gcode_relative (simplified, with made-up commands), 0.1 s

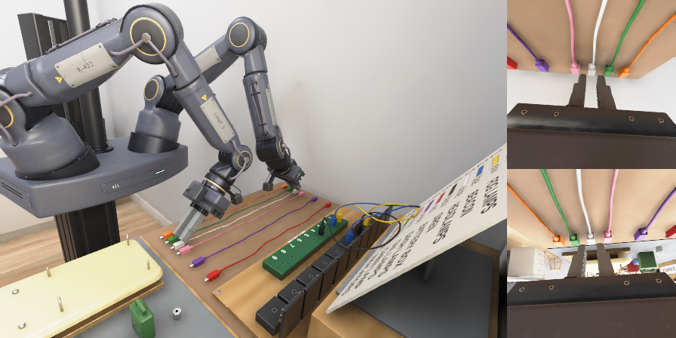R 388 -60 33, -17 -68 -71, 97 -24 0, 16. L 497 379 33, 17 69 -71, -97 24 0, 16. Base. Camera 760 -419 382, -45 83 -34, 86 50 7

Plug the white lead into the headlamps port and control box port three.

T1 G91 G1 X-0.1 Y0.2 Z-2.6
T2 G91 G1 X-0.1 Y0.8 Z-2.4
